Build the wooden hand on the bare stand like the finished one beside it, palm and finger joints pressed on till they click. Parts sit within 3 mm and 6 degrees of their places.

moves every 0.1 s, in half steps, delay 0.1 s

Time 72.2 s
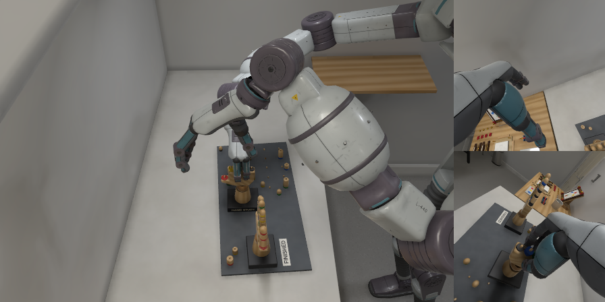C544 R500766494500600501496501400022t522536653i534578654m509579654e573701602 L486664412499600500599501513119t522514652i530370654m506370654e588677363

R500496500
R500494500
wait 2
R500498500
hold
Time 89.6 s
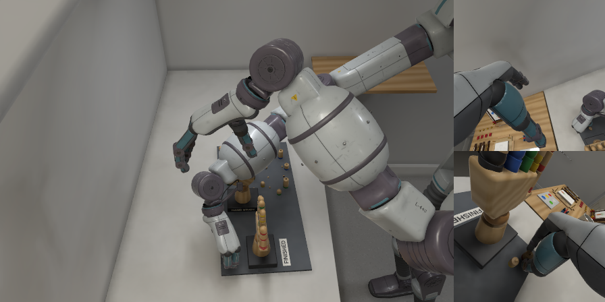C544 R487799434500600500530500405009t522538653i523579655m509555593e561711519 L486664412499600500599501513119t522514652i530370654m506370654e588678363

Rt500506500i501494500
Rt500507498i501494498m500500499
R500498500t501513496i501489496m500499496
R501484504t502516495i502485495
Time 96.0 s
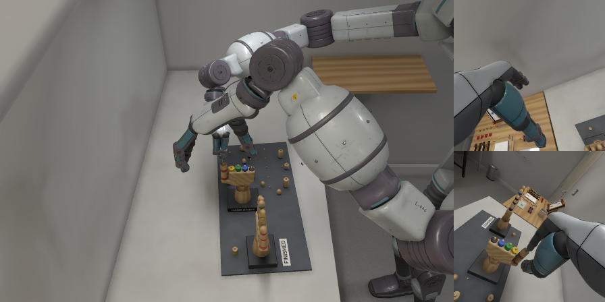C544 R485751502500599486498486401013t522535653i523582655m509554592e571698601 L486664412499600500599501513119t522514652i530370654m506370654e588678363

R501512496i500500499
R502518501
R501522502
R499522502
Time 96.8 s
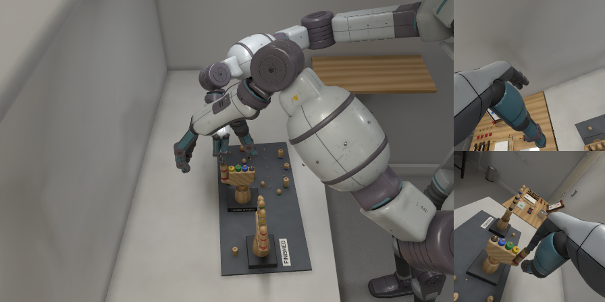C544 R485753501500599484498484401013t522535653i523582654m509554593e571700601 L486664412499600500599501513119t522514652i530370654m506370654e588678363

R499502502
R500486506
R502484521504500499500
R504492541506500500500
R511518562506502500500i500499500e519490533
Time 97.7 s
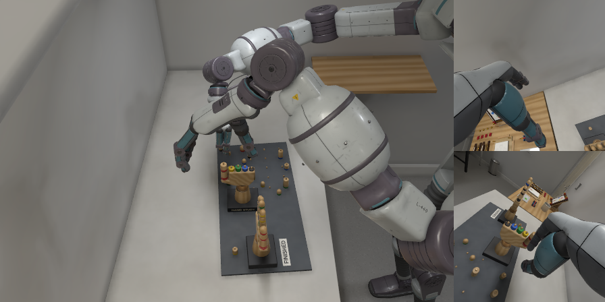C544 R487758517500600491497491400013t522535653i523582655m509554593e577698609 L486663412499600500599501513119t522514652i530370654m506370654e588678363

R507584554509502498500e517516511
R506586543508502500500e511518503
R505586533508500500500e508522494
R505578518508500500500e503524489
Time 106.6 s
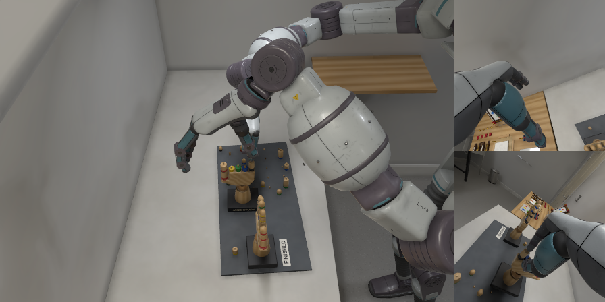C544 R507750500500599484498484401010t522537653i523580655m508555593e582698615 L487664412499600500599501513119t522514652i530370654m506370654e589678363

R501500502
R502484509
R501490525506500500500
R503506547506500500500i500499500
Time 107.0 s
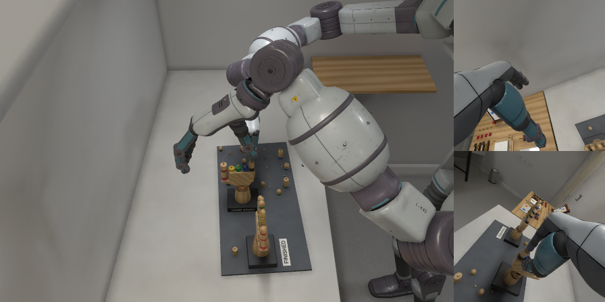C544 R508750501500599485498485401011t522537653i523581655m508555593e582698616 L486664412500600500599500513119t522514652i530370654m506370654e588678363

R509542561508502500500e525494528
R509570567511502499500
R506586564511502499500i500499500
R504596556511500499500
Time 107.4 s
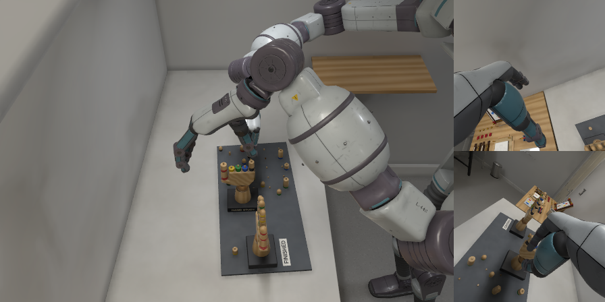C544 R509758514500600491497491400011t522537653i523580655m508555593e587698622 L486663412499600500599501513119t522514652i530370654m506370654e588677363

R503602545511500499500e515522505
R503602532511502499500e507522496
R503586518508502500500e503522490
R502566507
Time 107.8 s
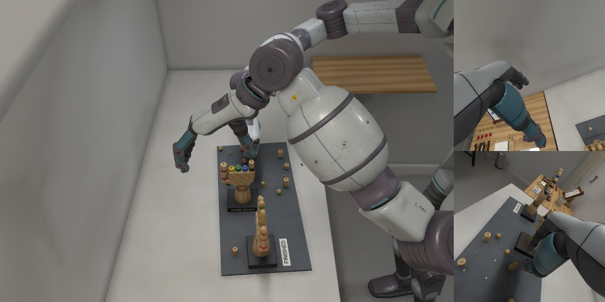C544 R509777523501600497496498400010t522537653i523580655m508555593e589702622 L486664412499600500599501513119t522514652i530370654m506370654e588678363

R501536502504500501500
R502516501502500501500
hold
hold
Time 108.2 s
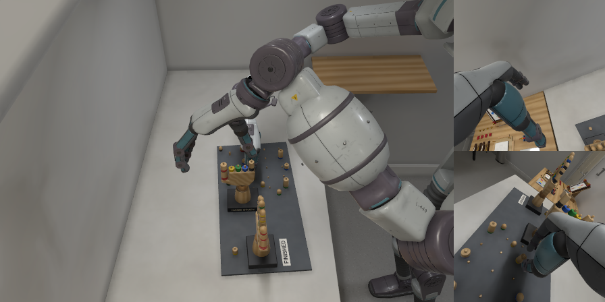C544 R510786524500600500496500400010t522537653i523580655m508555593e590705620 L486664412499600500599501513119t522514652i530370654m506370654e588677363

R500510492t500498500i500502500
R500522485
R500534487t500497500i500502500
R499538498t500501500i500499500
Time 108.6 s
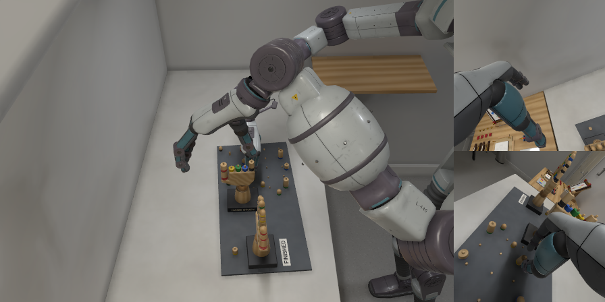C544 R510789522500600500496500400013t521535653i523581655m508555593e589706619 L486664412499600500599501513119t522514652i530370654m506370654e588677363

R500540500t500504499i500496499m500499499
R502540501t500501500i500499500m500499500
R500528500t500503500i500497500
R500514500t500502501i500497501
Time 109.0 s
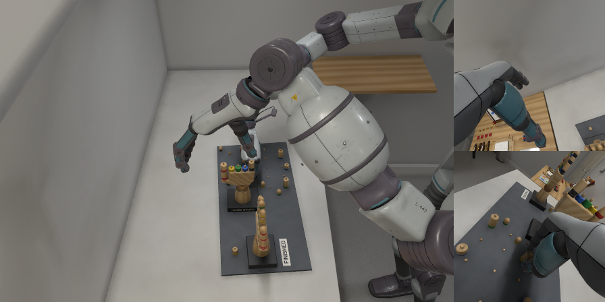C544 R510797522501600500496500400010t521537653i523579655m508554592e589710617 L486664412499600500599501513119t522514652i530370654m506370654e588677363

Rt500503500i500496500
Rt500504500i501495500
Rt500502500
Rt500505499i501494498m500500499
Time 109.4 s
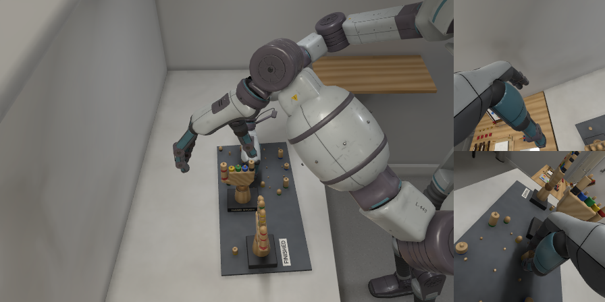C544 R510798522500600500496500400005t522539653i524576655m508554593e589711616 L486664412499600500599501513119t522514652i530370654m506370654e588677363

R500498500t501511497i502488496m500500496
R500476500t501515495i502486495e496484507
R498448499t502513496i502488496m500500496e496472513
R495420496i502487496m500500496e494464515
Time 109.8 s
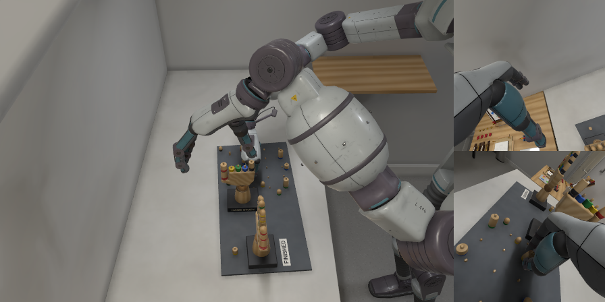C544 R509793522500600500496500400003t521540653i524574655m509554589e589708618 L486664412499600500599501513119t522514652i530370654m506370654e588678363

R495406490m500500496e490464512
R491402483500498500500t502512497i501488496m500500496e486464506
R486404477m500500496e480466498
R478406470m500500496e472468488
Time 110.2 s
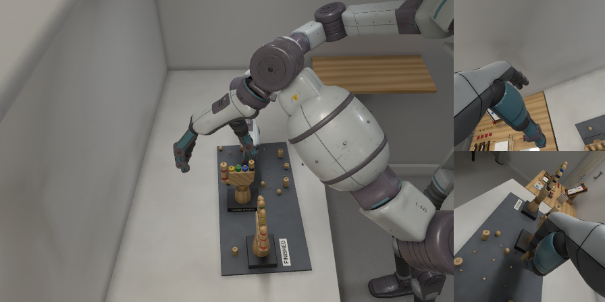C544 R507773519500600500496500400004t521540653i524574655m509554583e586700619 L486664412499600500599501513119t522514652i530370654m506370654e588678363

R474408463m500500496e467472478
R468414455t502512497i502489497m500501497e460474467
R464422445499498498500e454476457
R458434437
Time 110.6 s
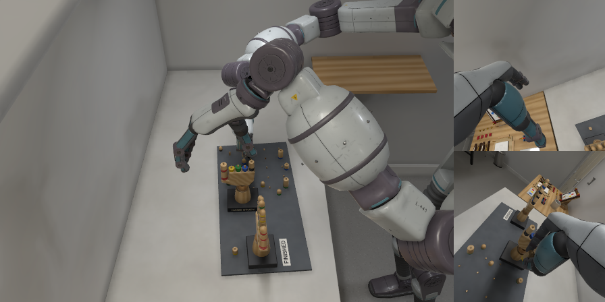C544 R502757511500600500497500400004t521540653i524574655m509555579e581696616 L486664412499600500599501513119t522514652i530370654m506370654e588677363

R453444434500498500500
R454464436
R462488445
R477514466
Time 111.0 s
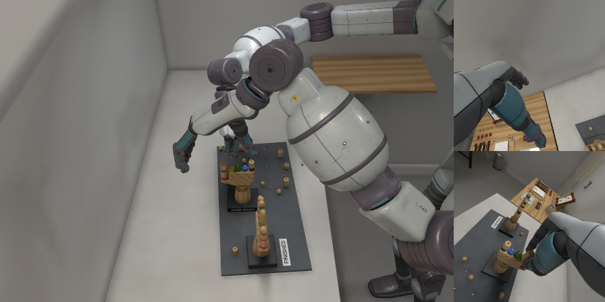C544 R492747496501600500498500400004t521541653i524574655m509555579e569693600 L486664412499600500599501513119t522514652i530370654m506370654e588677363

R491526487
R498520499
R502508501
hold
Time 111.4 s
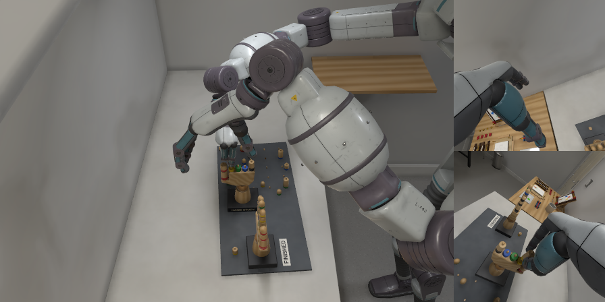C544 R491751495501600500498500400004t521541653i524575655m509555579e568695598 L486664412499600500599501513119t522514652i530370654m506370654e588678363

hold
hold
hold
R500502500
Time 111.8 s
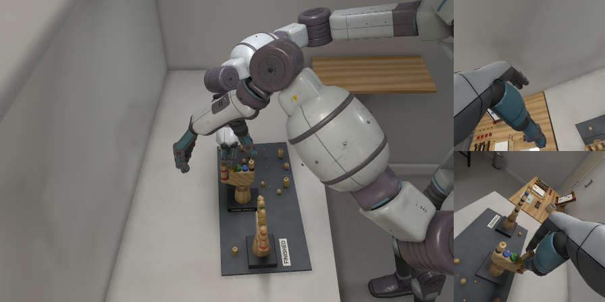C544 R491751494500600500498500400004t521541653i524575655m509555579e568695598 L486664412499600500599501513119t522514652i530370654m506370654e589677363

R502504501t503511497m500501499
R502506501
R502508501
R500508500
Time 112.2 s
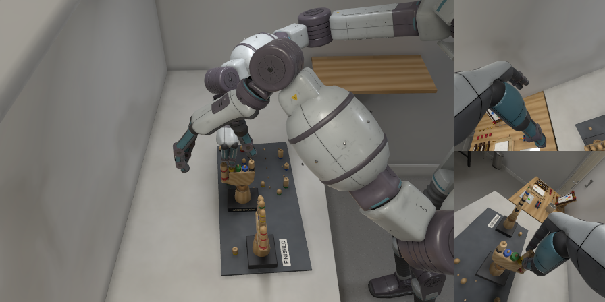C544 R491751495500600500498500400005t522541653i524574655m509556578e568695598 L486664412499600500599501513119t522514652i530370654m506370654e588677363

R500508500
R500508500
R500508500
R500506500
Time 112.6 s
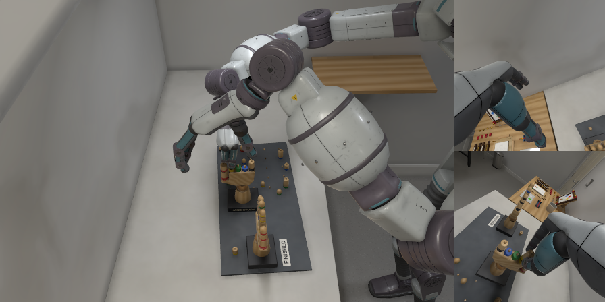C544 R491753495500600500498500400005t522541653i524574655m509556578e569696598 L486664412499600500599501513119t522514652i530370654m506370654e588677363

hold
hold
Rt501506498i500494498
Rt501500500i500499500
Rt500499500i500501500
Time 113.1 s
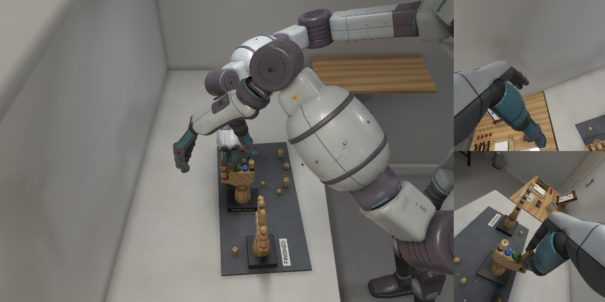C544 R491754495500600500498500400005t522540653i524575655m509556578e569696598 L486664412499600500599501513119t522514652i530370654m506370654e589677363

hold
Rt500499500i500501500
Ri500501500
Rt500496500i500504500
hold
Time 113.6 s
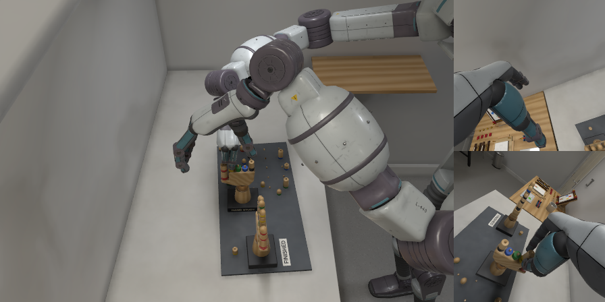C544 R491754495500600500498500400008t522538653i524577655m509556578e569697598 L486664412499600500599501513119t522514652i530370654m506370654e588677363

Rt500498500m500500502
Ri499501500m500498508
Rt500501500m500498509
Rm500499508
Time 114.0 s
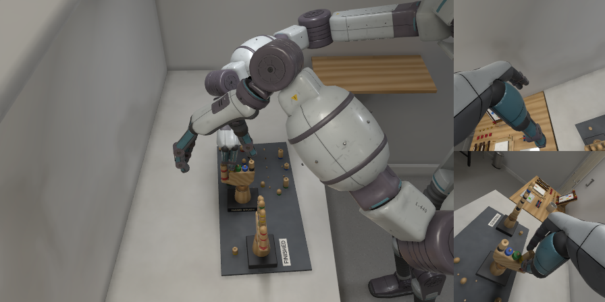C544 R491754495500600500498500400012t522535653i523580655m509555583e569697598 L486664412499600500599501513119t522514652i530370654m506370654e588677363

Rm500501505
Rm500500503
R500492500m500500503
R500476500e496484505
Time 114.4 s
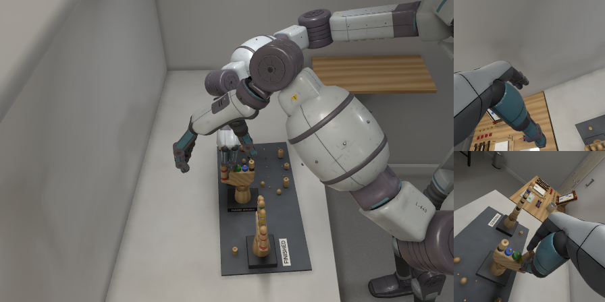C544 R491754495500600500498500400011t522536653i523580655m509554590e569697598 L486664412499600500599501513119t522514652i530370654m506370654e588677363

R499464502m500500502e496478507
R499460504498500499500
R500468513492500500500
R498476527485500502500
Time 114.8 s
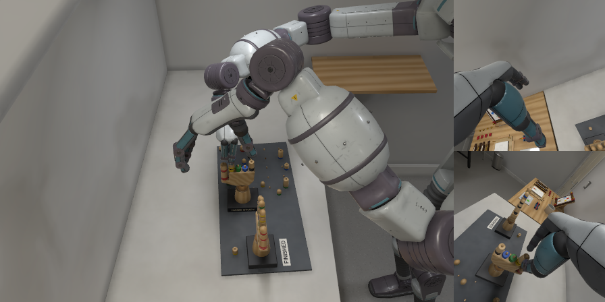C544 R491746495500600498498498400011t522536653i523580655m509554592e569693600 L486664412499600500599501513119t522514652i530370654m506370654e588677363

R498492535481500501500
R498502529482500499500
R499510518488500498500
R498512506
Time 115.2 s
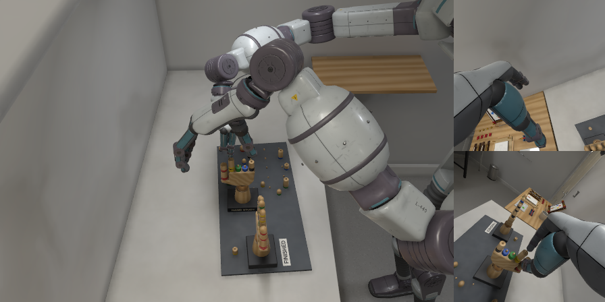C544 R491745500500599486498486401011t522536653i523580655m509554592e573696605 L486664412499600500599501513119t522514652i530370654m506370654e588678363

R498510499
R501516498500500500500
R502522501
R501526502
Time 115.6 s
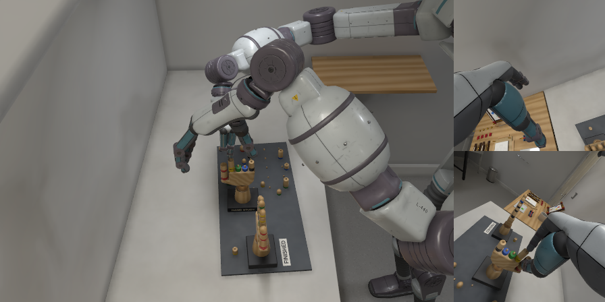C544 R491746500500599484498484401011t522536653i523580655m509554592e574698605 L486664412499600500599501513119t522514652i530370654m506370654e588677363

R499528502
hold
hold
hold
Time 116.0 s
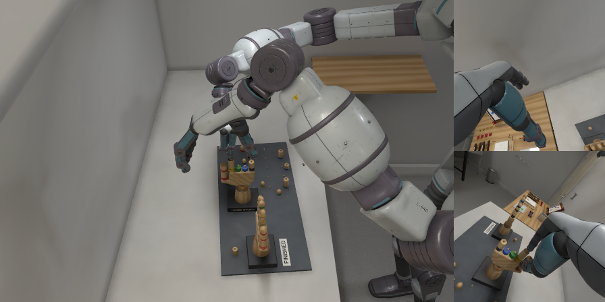C544 R491747500500599483498483401011t522536653i523580655m509554592e574699605 L486664412499600500599501513119t522514652i530370654m506370654e589678363

R501502502
R504488507i500501500e499482510
R520488523506500500500
R539498543i500499499
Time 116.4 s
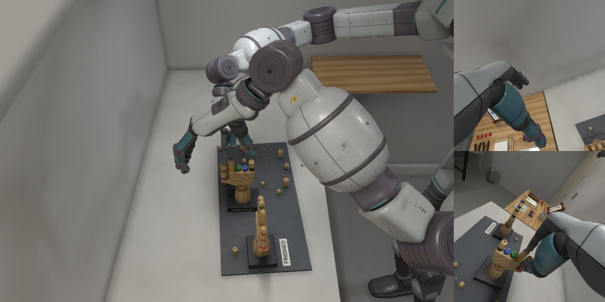C544 R492746502500599486498486401011t522536653i523581655m509554592e575697608 L486664412500600500599500513119t522514652i530370654m506370654e588678363

R559520559506500500500
R569540569506500500500
R569552569506502500500
R565558568504502499500i500500501e563496563
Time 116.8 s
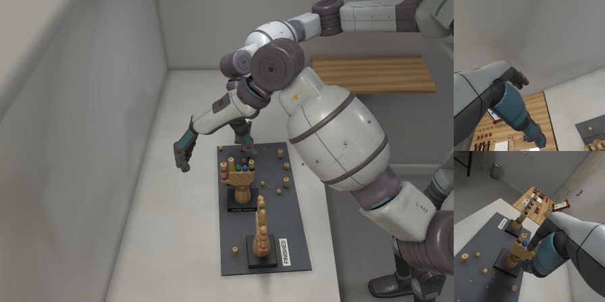C544 R504751514499599489497489401011t522536653i523580654m509554592e583696618 L486663412499600500599501513119t522514652i530370654m506370654e588678363

R564560565505500497500
R562558566507500498500
R564562565507500498500
R564562565506500500500
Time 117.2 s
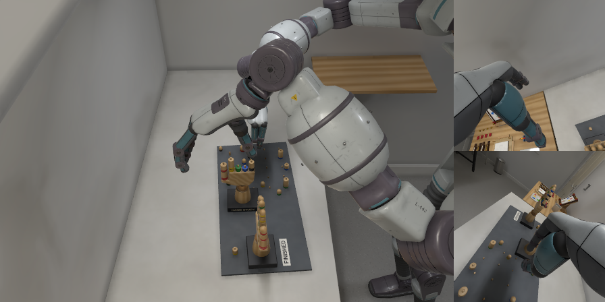C544 R517763528500600494496494400011t522536653i523580655m509554592e596696630 L486664412499600500599501513119t522514652i530370654m506370654e588677363

R564562565504500499500
R564562565505500497500
R561560562507500498500e550484536
R554558556506502500500e543482530
